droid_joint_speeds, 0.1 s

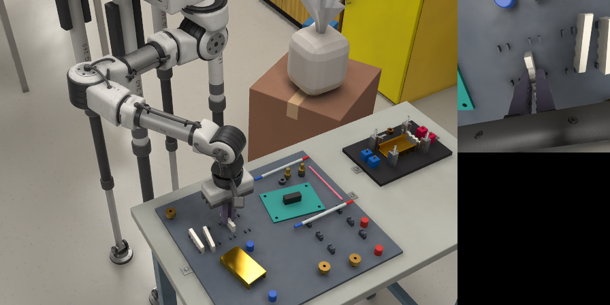R joints 94 94 -94 117 92 -85 38, 594 -254 25, 0 0 -100, -26 -97 0, 7. Torso joints 665. Base. Camera 1258 -885 1038, -54 52 -66, 70 72 0

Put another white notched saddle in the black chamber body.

[-0.20, 0.08, 0.19, 0.12, 0.16, -0.13, 0.33, 1.00, -0.001, 0.000, 0.000, 0.00]
